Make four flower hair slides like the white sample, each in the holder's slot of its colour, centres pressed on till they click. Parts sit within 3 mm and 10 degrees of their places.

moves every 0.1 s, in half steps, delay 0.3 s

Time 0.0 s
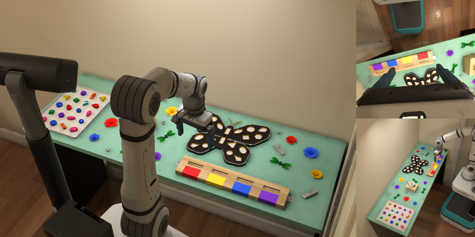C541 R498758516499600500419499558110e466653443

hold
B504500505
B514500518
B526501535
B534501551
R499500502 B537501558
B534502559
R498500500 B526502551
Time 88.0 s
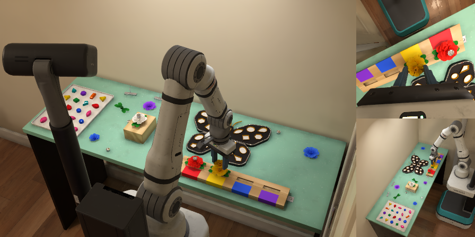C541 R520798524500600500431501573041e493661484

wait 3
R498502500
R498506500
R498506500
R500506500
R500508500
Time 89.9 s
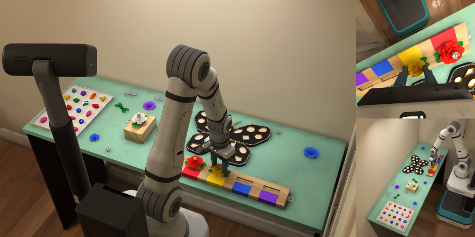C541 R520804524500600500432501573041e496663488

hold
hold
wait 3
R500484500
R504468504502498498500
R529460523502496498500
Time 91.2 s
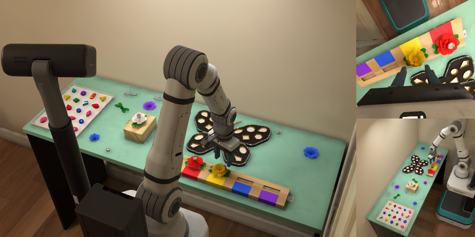C541 R523797528501600501430500572049e495662485

R584508571502492498500
R582508572504492496500
R582510572504494496500
R582508570504494496500
R584508569504492498500
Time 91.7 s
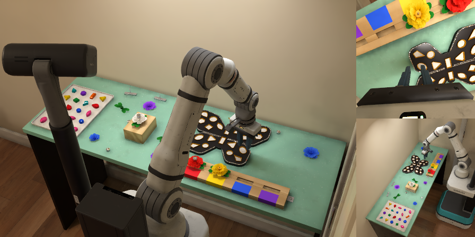C541 R547797548502600502425500566027e507671496

R584508569504492498500
R582512570504494498500
R578514570504494498500
R569518561502494498500
R557522548502496498500
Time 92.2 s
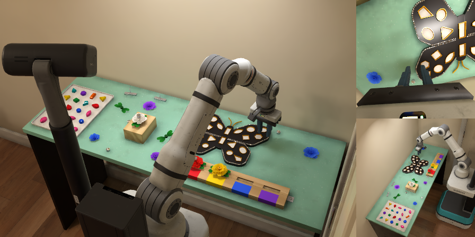C541 R568799567504600505421500561027e519685507

R537526530
R518524516502500498500
R505518506
R500512502
hold
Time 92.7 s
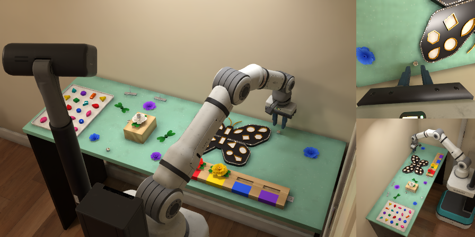C541 R584804581504600507419500558027e528702515

hold
hold
hold
hold
R498508496
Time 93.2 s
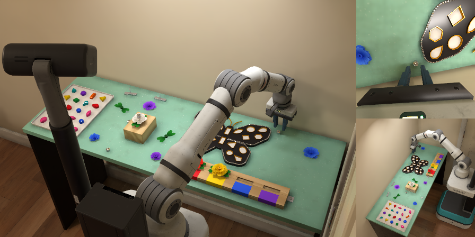C541 R585807582505600507419500558027e529704516

R493518495
R496524496
R498522500
R500516500
R500510500
hold
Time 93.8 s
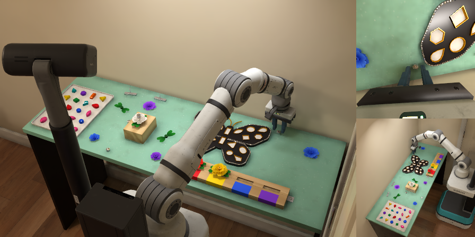C541 R584811582505600507419500558027e529705517

hold
R500500500500500500481
hold
hold
hold
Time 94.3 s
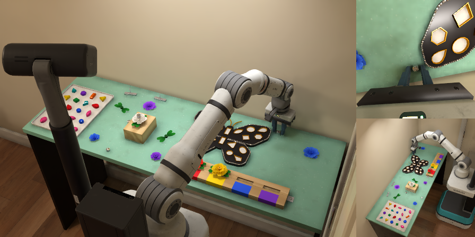C541 R585813582505600507419500558027e530706517

hold
hold
R496484496
R489468491
R469456473
R447454453
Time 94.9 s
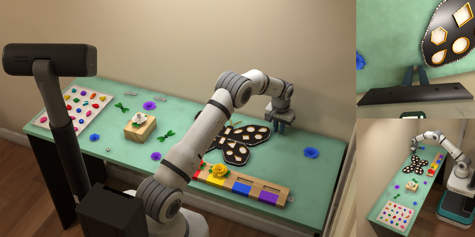C541 R584813582505600507419500558015e530707517

R427460437
R420470432
R418480430
R420482430
R418482430
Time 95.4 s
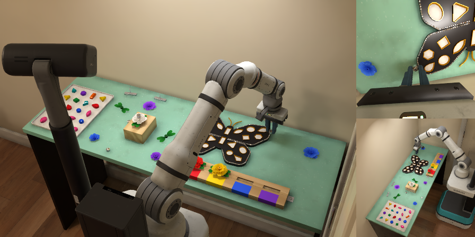C541 R574803573506600508419500558015e523691511

R420482432
R420482432
R420482430
R418482430
R418482430500502502500
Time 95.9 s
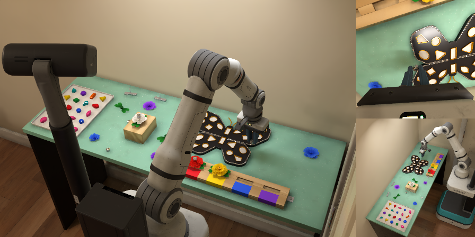C541 R554799554506600507419500558015e510674499

R420484430
R422488432
R429498441
R443506452
R465516470
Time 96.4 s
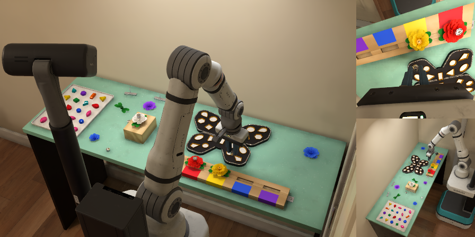C541 R530794534505600508419500559015e497662486

R484522486
R496520496
R500514500
hold
hold
